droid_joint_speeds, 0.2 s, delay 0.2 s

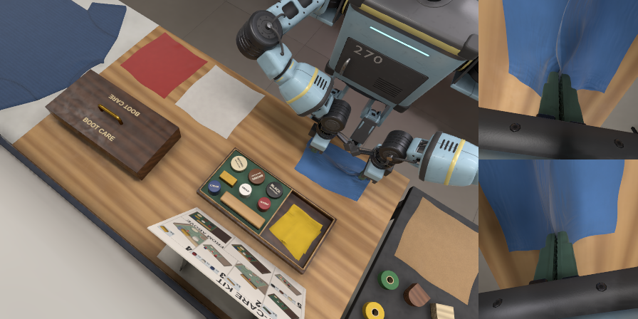R joints 114 14 -118 113 -96 63 4, 357 -33 54, 0 0 -100, 100 8 0, 2. L joints 117 35 -123 126 78 -64 6, 351 149 55, 0 0 -100, -100 -8 0, 2. Torso joints 465. Base. Camera 926 -31 969, -37 -19 -91, -56 82 6

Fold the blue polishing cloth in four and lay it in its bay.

[0.12, 0.05, 0.16, -0.23, 0.29, 0.15, -0.36, 1.00, 0.16, 0.04, 0.16, -0.22, 0.36, -0.13, -0.36, 0.95, -0.001, 0.000, 0.000, 0.00]
